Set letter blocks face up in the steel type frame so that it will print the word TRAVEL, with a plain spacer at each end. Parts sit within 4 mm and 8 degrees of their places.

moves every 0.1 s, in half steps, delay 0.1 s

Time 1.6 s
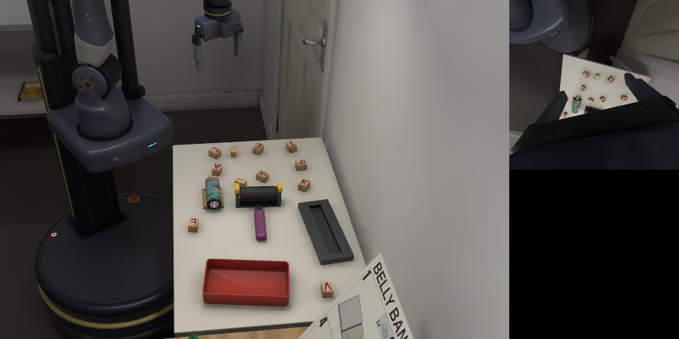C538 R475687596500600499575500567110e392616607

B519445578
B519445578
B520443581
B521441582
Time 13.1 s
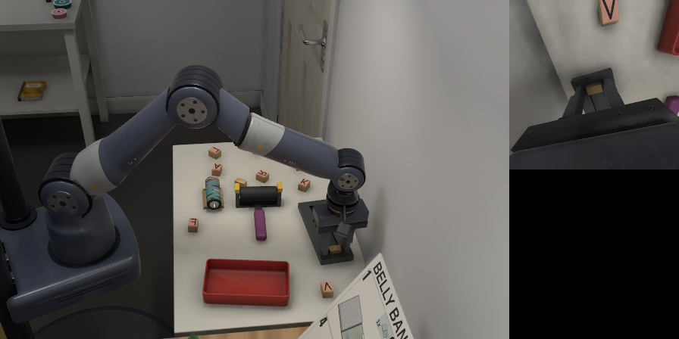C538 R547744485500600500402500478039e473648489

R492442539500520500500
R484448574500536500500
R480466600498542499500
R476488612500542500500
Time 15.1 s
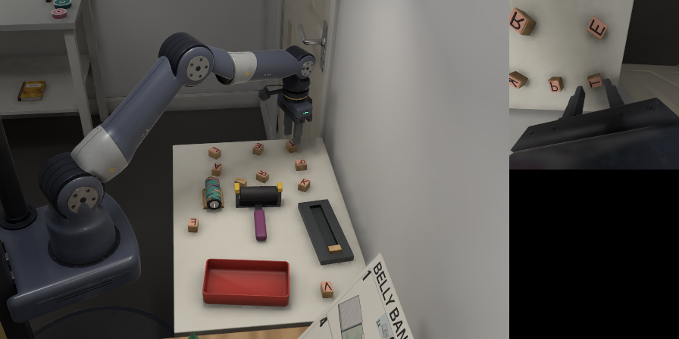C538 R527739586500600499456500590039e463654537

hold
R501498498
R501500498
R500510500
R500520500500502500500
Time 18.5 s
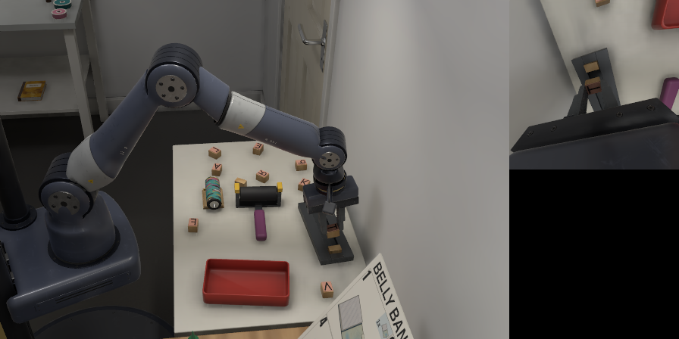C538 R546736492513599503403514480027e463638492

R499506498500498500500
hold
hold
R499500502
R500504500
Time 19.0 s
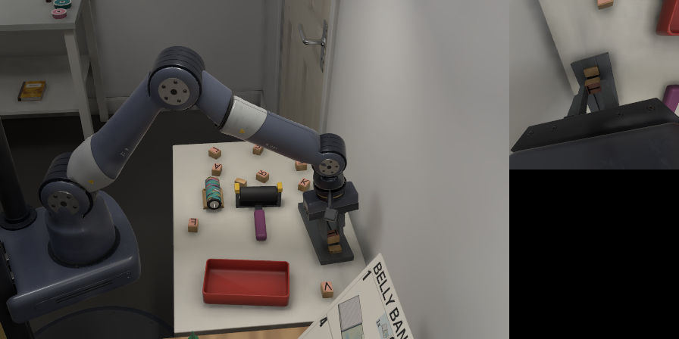C538 R546738491513599503403514478027e465639491

R498508499
R498510499
R498510499
R498510499
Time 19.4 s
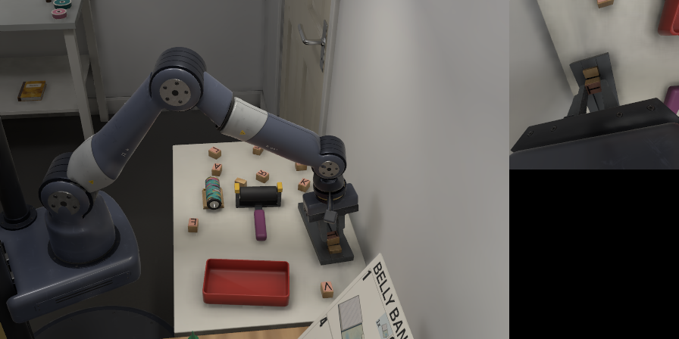C538 R546740491513599503403514478027e465640491

R496506499
R496502499
R497500497498500508500
R499502498495500517500
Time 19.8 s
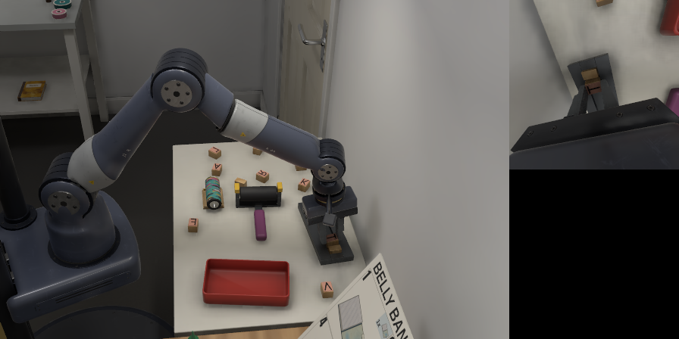C538 R546741491513599503403513478027e466641491

R501506498495500519500
R501508498496500515500
R501508498
R501508498501500502512
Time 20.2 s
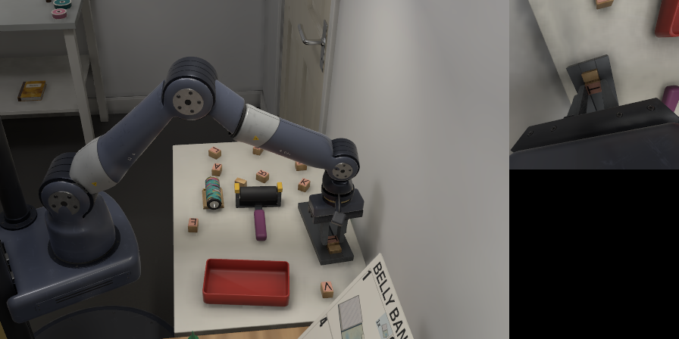C538 R546743491501600500402501478027e471646492

R499506498
hold
hold
hold
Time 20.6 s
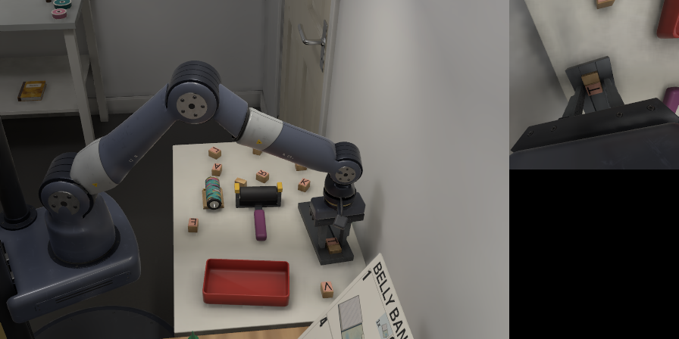C538 R546744490500600500402500478039e472647491

hold
R498474499500502500500
R498448501500506500500
R494418509499514498500
R486402521498524499500
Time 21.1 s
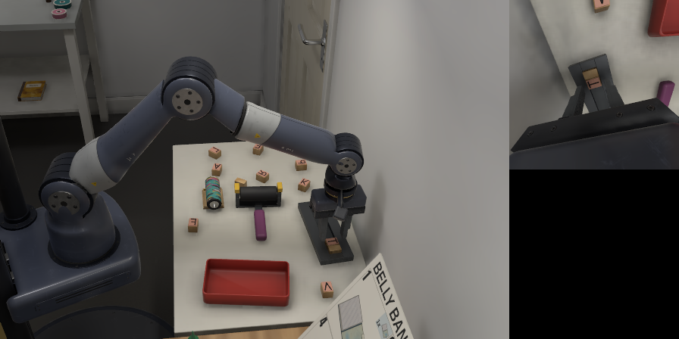C538 R546734491500600500401500483039e468643492

R465424553500530500500
R447462583500530500500
R437486597499528502500
R436494601500530500500
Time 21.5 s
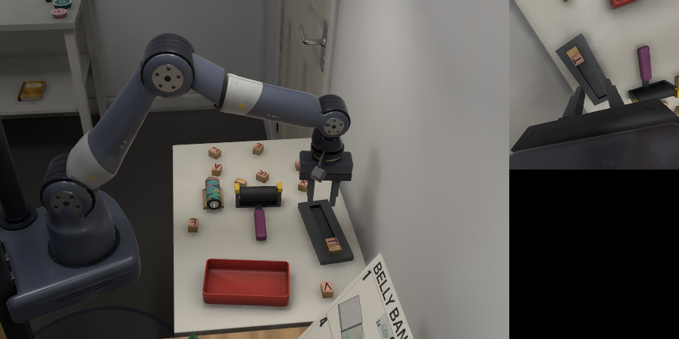C538 R536723507500600499400500506039e458634499

R435498603502530501500
R434498600502530501500
R434500600499530502500
R436498599500528500500
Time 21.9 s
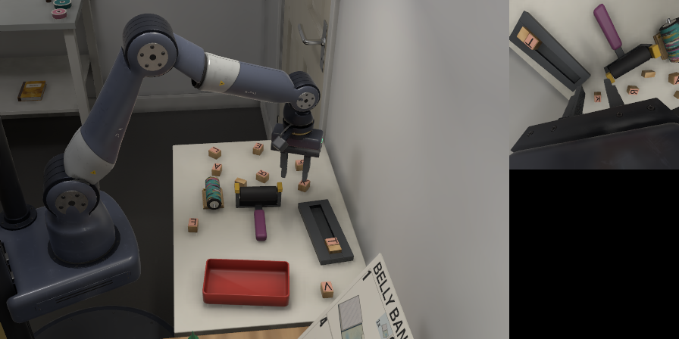C538 R523723527500600500403501526039e451630505

R436502599502528501500
R437510595502530501500
R451544574500530500500
R469574548500528500500
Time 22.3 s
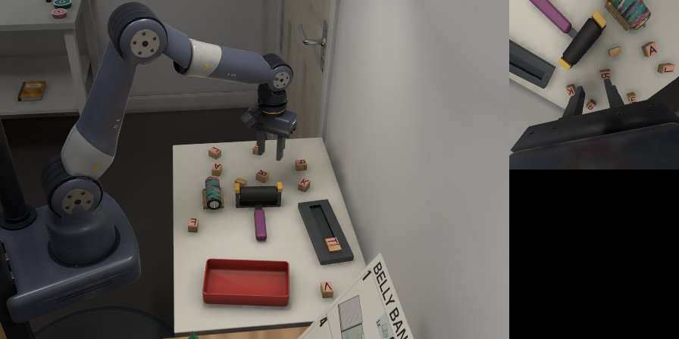C538 R510725548501600500412501547039e444628513

R486572521501518502500
R495550505502508501500
R499526498
R499508498
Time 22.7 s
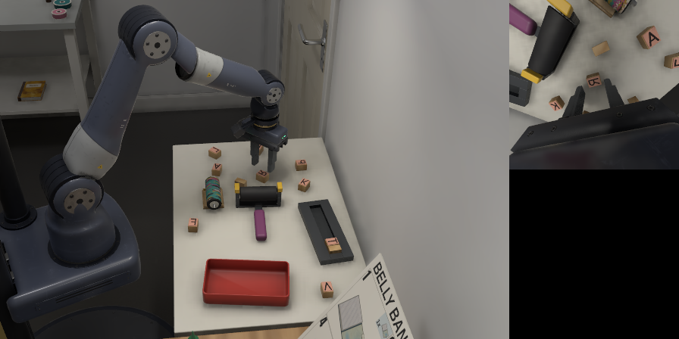C538 R507739553500600500418500557039e447631518

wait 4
R501498498
hold
hold
hold
R499512498
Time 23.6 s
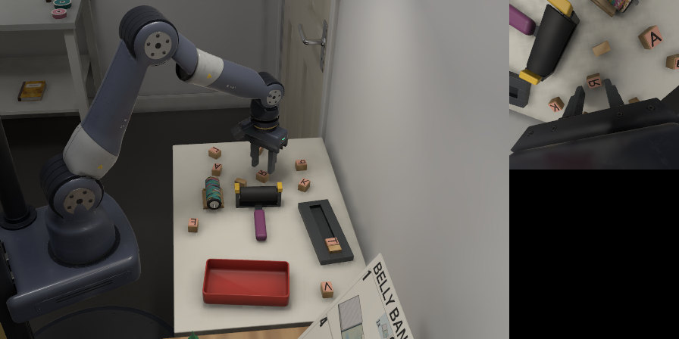C538 R507739553500600500418500557039e448632518

R499524498
R499524498
R498518499
R498510499
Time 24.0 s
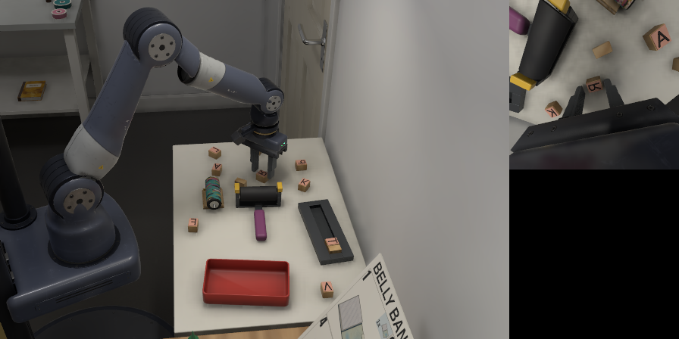C538 R507744553500600500418500557039e450633519

R498506499500500500477
hold
hold
R501500498
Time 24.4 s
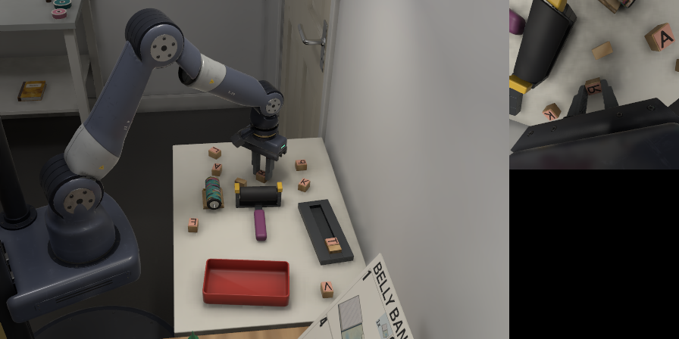C538 R507745553500600500418500557028e450634520

hold
hold
R499474498500498500500
R501444498500494500500
R504410493499482498500
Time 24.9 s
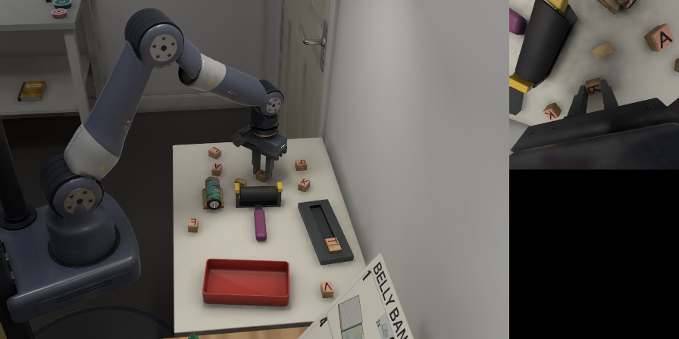C538 R507743553500600500417500556027e449633519

R514392479497470495500
R536420443497468495500
R559458410497466495500
R570486394499466496500
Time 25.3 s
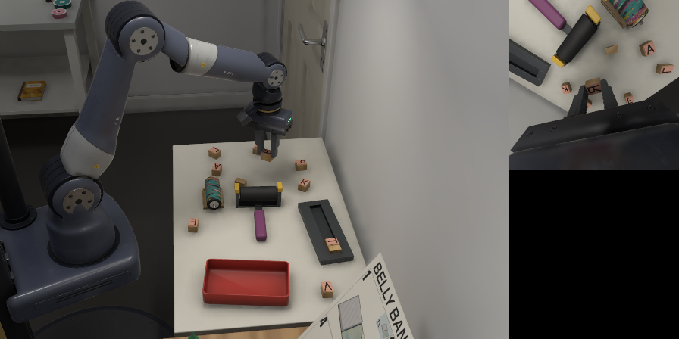C538 R511724547503600499408504540027e443627513

R573496391500466494500
R573500391498466493500
R573500391498466493500
R573500389500466494500
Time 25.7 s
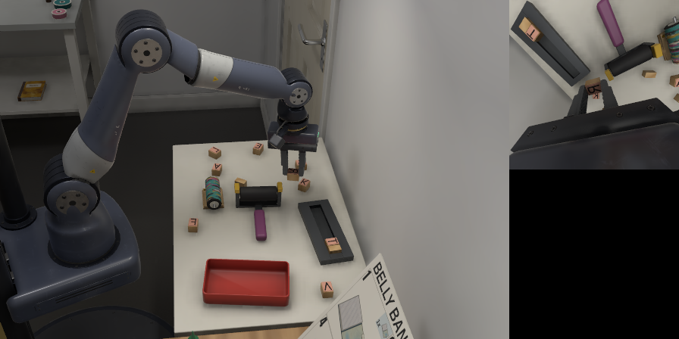C538 R526722524507600499401507514027e449629505

R570506392500466492500
R559536410500468492500
R545566433500470494500
R524568463499478496500
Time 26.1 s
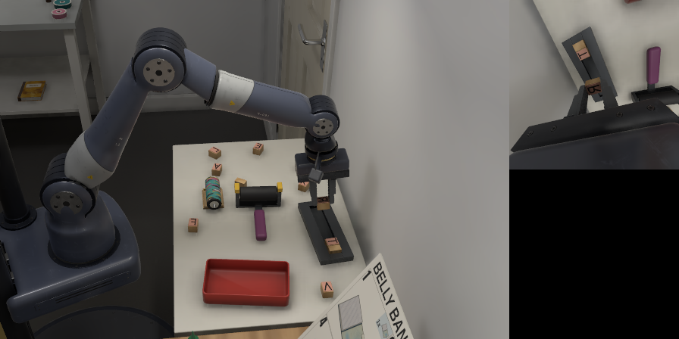C538 R542725501512599502401512489027e458634496

R506554487499490496500
R498530499501496498500
hold
hold
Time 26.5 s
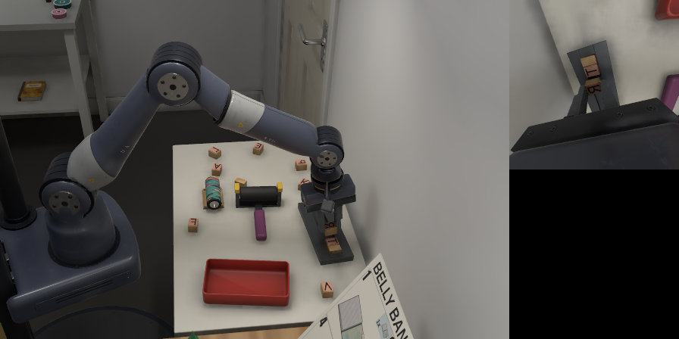C538 R545737496513599503403514478027e464638493

hold
hold
R498498501
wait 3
R498502499
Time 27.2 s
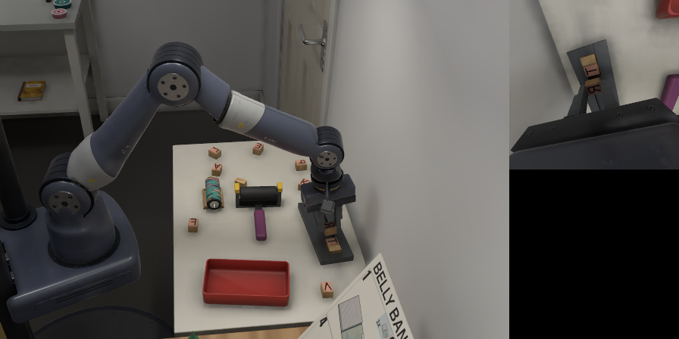C538 R545737497513599503403514478027e463638493

R498506499
R498510499
R498510499
R498510499
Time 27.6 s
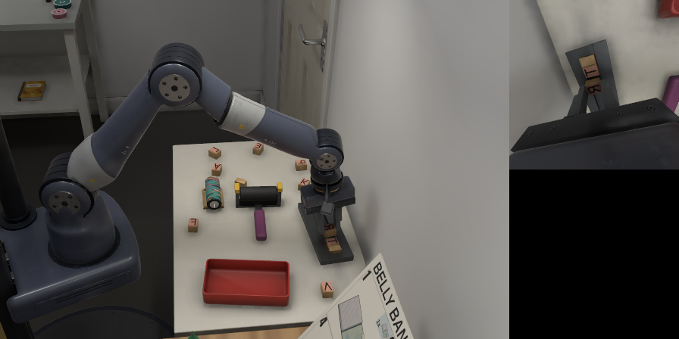C538 R545739497513599503403514478027e464639493

R499510498
R499510498
R496506499
R494500498500502500500
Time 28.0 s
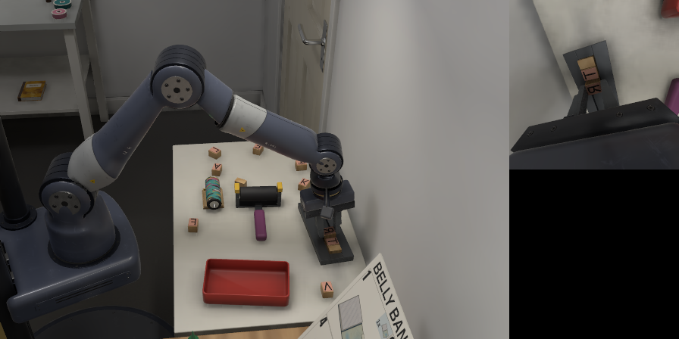C538 R545741496513599503403514478027e465640493

R498500499498502508500
R499502498495500519500
R501506498495500519500
R501508498496500514500
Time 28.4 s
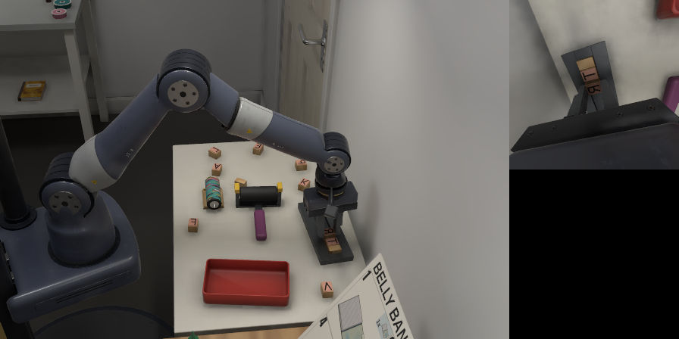C538 R545742496505600501402505479027e468642494

R501508498
R499508498499500502512
R499504498
hold
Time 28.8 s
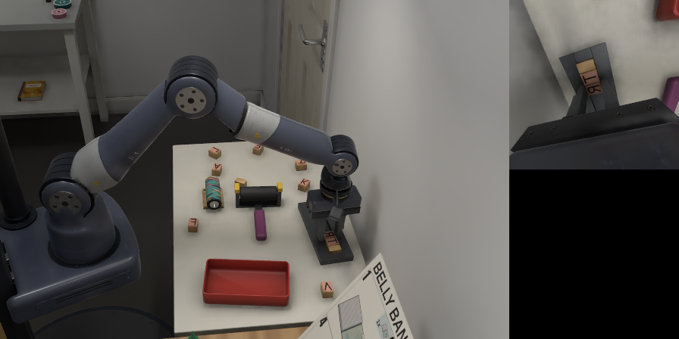C538 R545744496500600500402500479034e471646494

hold
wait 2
R500474500500504500500
R498444501500510500500
R490412508500530500500
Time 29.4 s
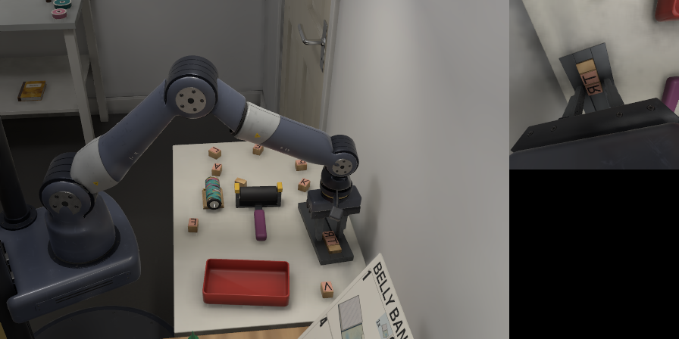C538 R545742496500600500402500480039e470645494

R476400520500552500500
R448426548500562500500
R421464572500564500500
R408488583500564500500
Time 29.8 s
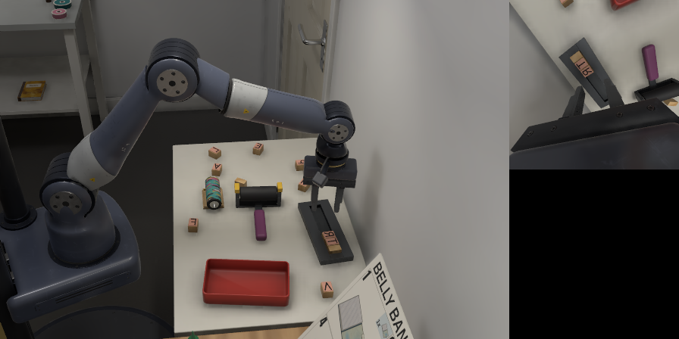C538 R537724503500600500402500520039e457633498

R405494586500564500500
R405498586499564502500
R405498586501566502500
R407500585502564501500
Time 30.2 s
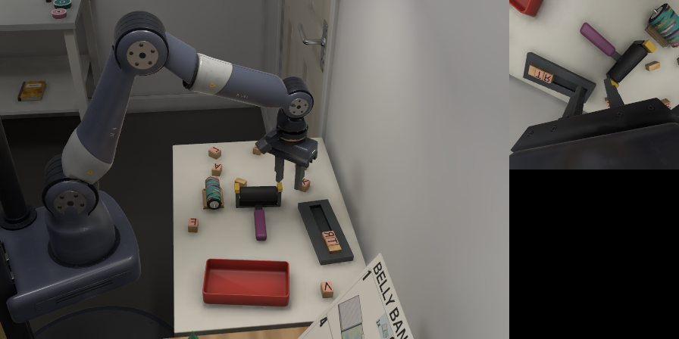C538 R516723522500600499423501564039e442625504

R407500585500562500500
R407498585499564502500
R406498587501566502500
R409500585502564501500
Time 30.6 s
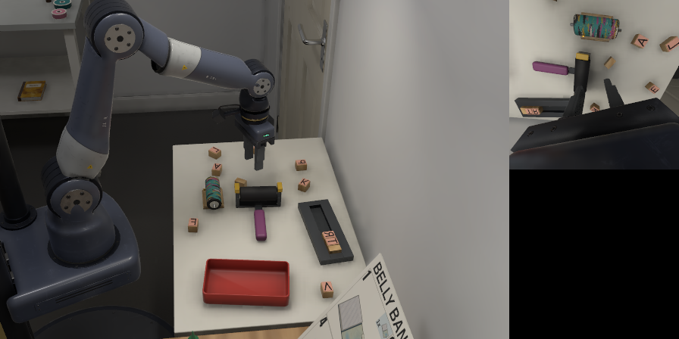C538 R498723539501600499456501590039e433622507

R412510582500562500500
R427544565500562500500
R451574543502558501500
R478574521501540502500
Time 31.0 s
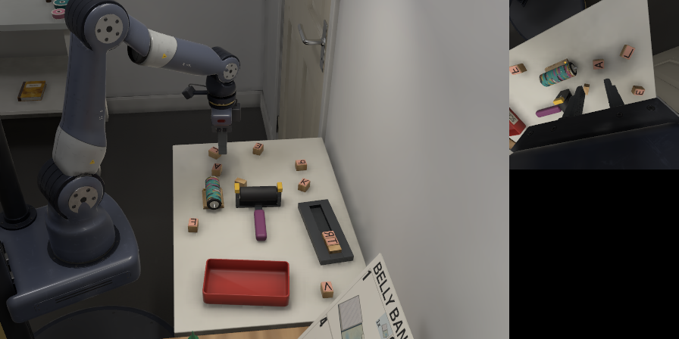C538 R478730557501600499508501600039e428622514

R495556505501518502500
R501528498502506501500
hold
hold
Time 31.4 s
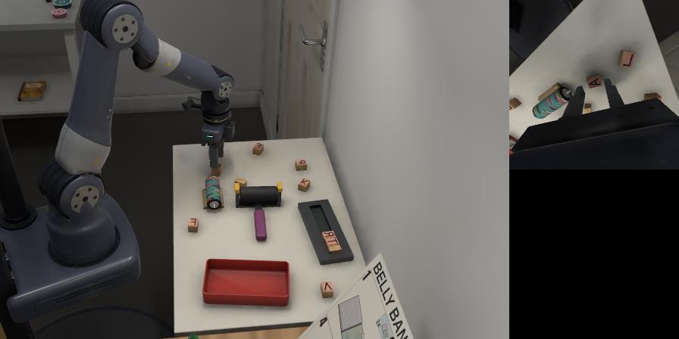C538 R477740559500600500522500598039e431624518

hold
hold
hold
R501500498
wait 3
R499512498500496500500
R499524498500494500500
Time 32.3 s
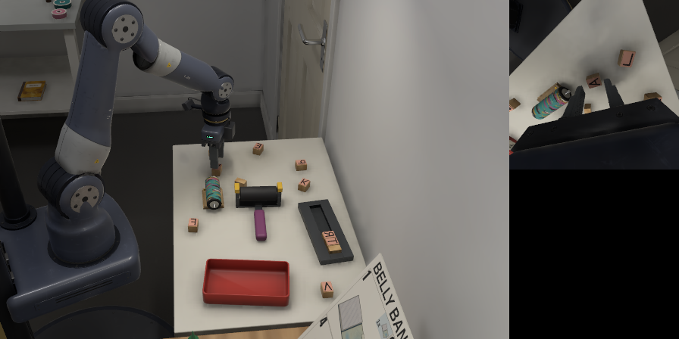C538 R477740559500600500522500598039e432624518

R499524498
R500518500
R500510500
R501504498500500500477
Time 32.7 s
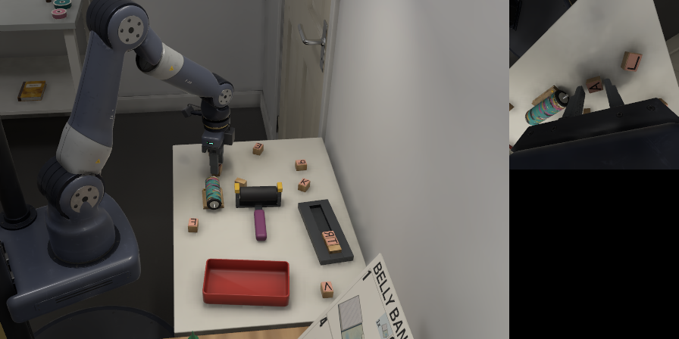C538 R477745559500600500519500598039e434625520

R499502498
hold
hold
R501500498
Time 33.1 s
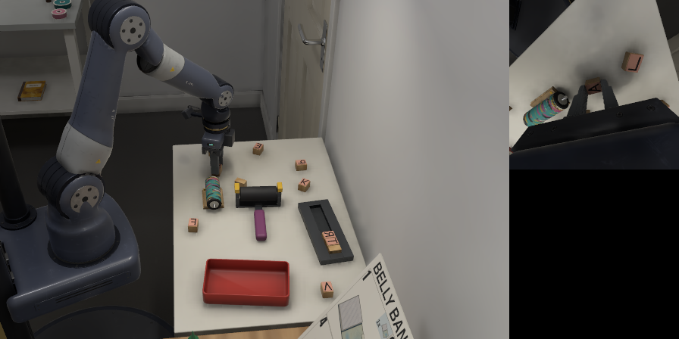C538 R477745559500600500519500598027e434625520

hold
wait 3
R500476500500496500500
R501448498500488500500
R503416495498468499500
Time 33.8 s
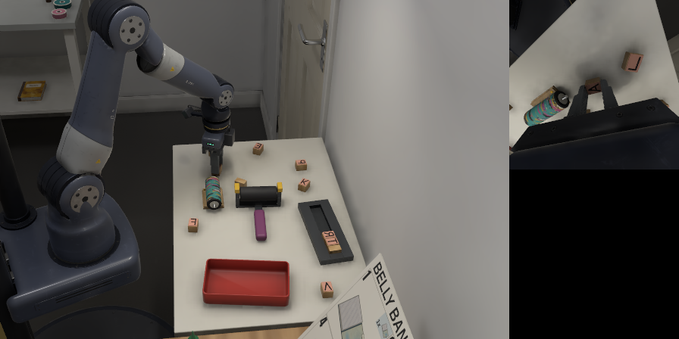C538 R477744559500600500518500598027e433625520

R514398487496448499500
R542416466496440501500
R570454440496438501500
R589480424496436499500
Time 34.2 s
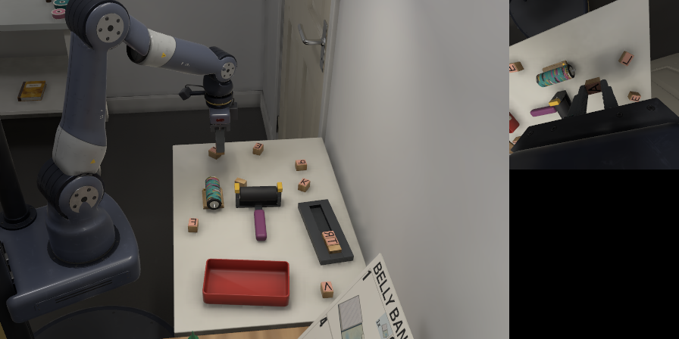C538 R481725555501600498484502599027e426621512

R591494421497436497500
R591502421495438497500
R592502419495438497500
R592500419497438495500
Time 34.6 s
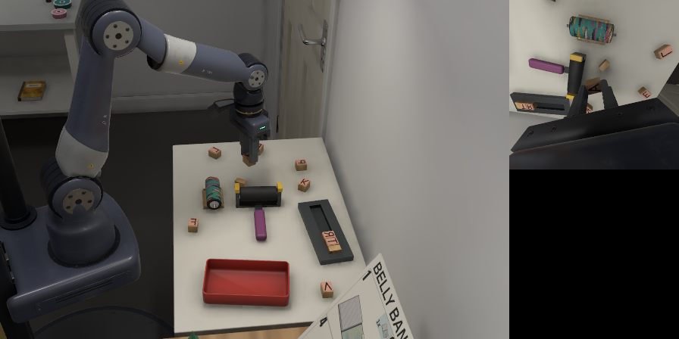C538 R503722537503600495436506576027e436623507

R594500419497436495500
R594500419497436495500
R591502421498438493500
R591502421500438494500
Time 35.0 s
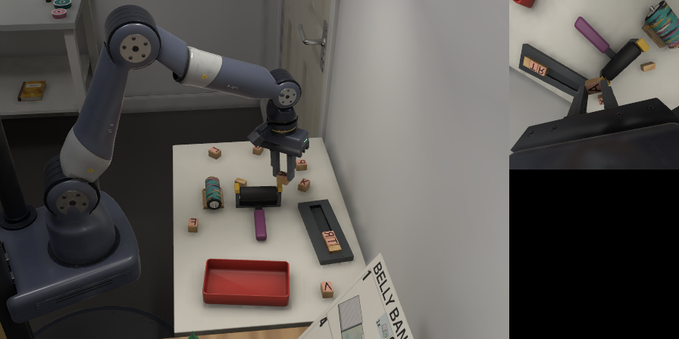C538 R521722521507600496410508543027e444626504

R590508420500436494500
R573538435500438494500
R554568452500442494500
R528568474499462496500
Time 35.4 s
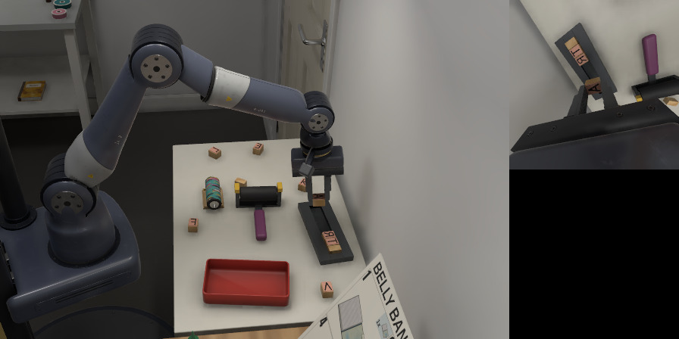C538 R540726505512599501401512497027e457633497

R508550492501482498500
R498526501501494498500
hold
R498500501
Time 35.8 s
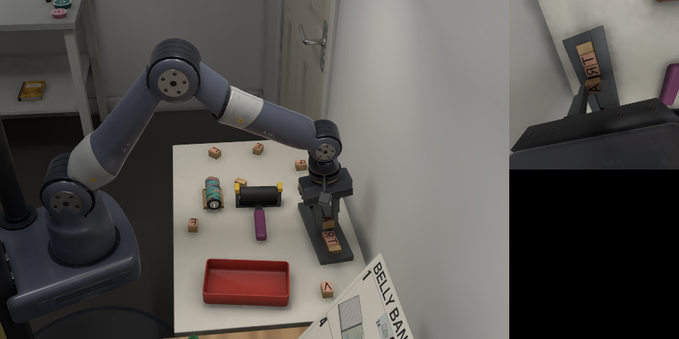C538 R544737502514599503403514479027e463638496

hold
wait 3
R498498501
hold
hold
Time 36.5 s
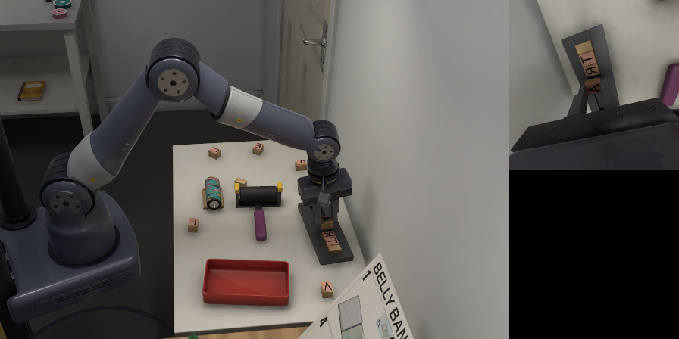C538 R543737502514599503403514479027e463638496

hold
R498502499
R498506499
R498510499
R498510499
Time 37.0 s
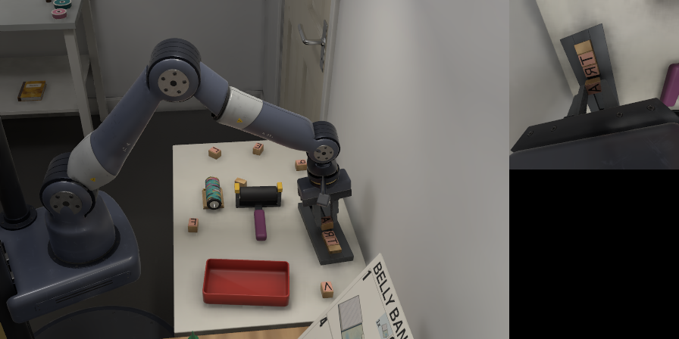C538 R543738502514599503403514479027e463638496

R498510499
R498510499
R498508499
R496504499
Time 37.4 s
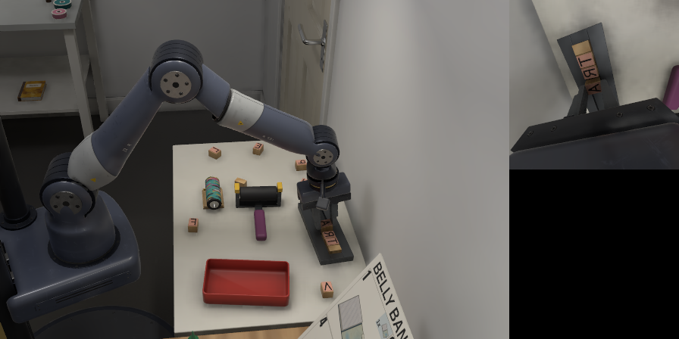C538 R543741502514599503403514479027e464639496

R497502497499500502500
R499500498497500512500
R499502498497500520500
R501506498497500518500
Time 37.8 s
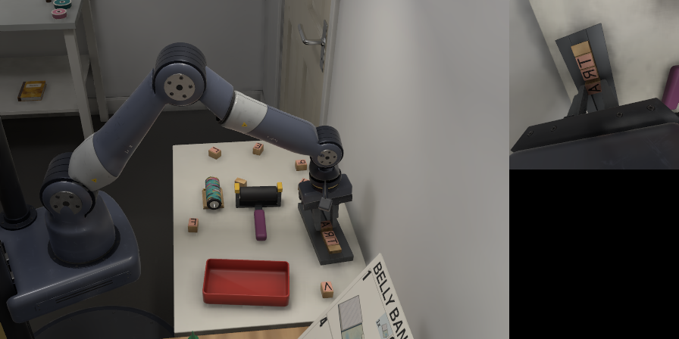C538 R543741502508600502403508478027e465640496

R501508496497500512500
R499510496498500506500
R499508496499500502512
R499504498
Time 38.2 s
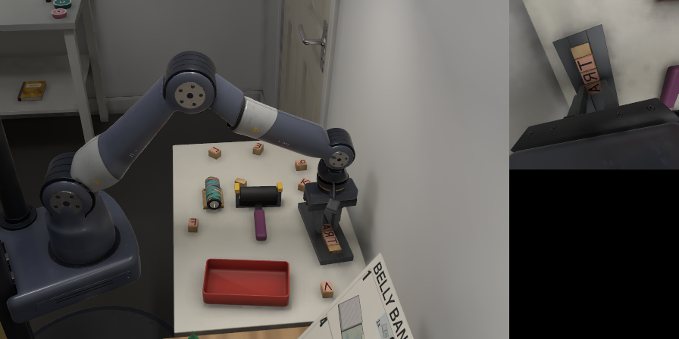C538 R544744501500600500402500478028e470645497

hold
hold
hold
hold
R500476500500506500500
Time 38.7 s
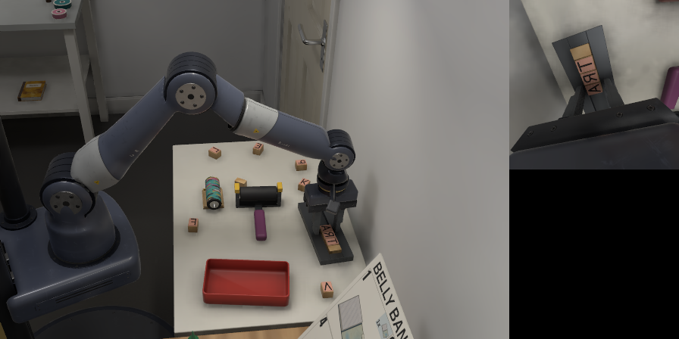C538 R544744501500600500402500478039e470645497

R500452494500516500500
R497442464500548500500
R493448432500580500500
R491468411500596500500
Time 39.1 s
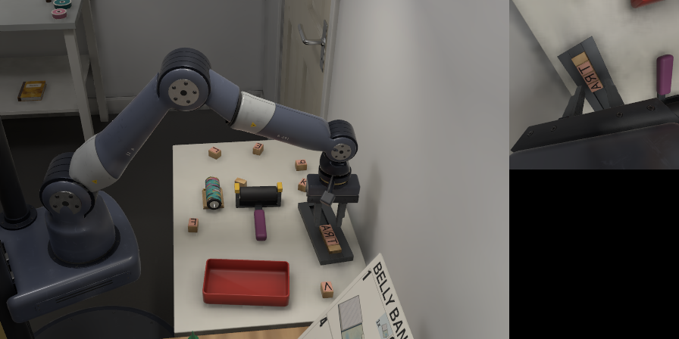C538 R543733493500600500401500514039e466641493

R491490400500598500500
R491498394499598502500
R491500394498598501500
R491512400498596499500
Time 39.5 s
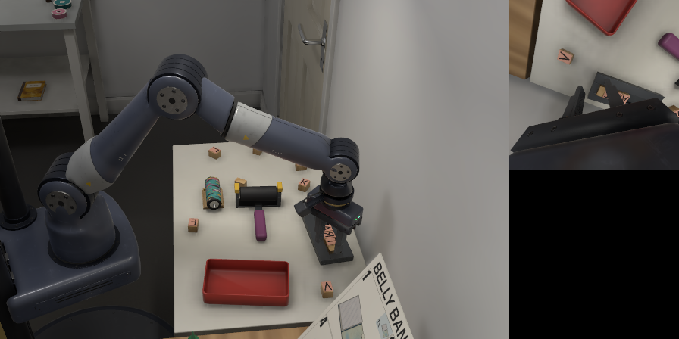C538 R542732474500600501430499572039e465640485

R492524413498588499500
R493532442500564500500
R496536476500536500500
R497522495498516499500
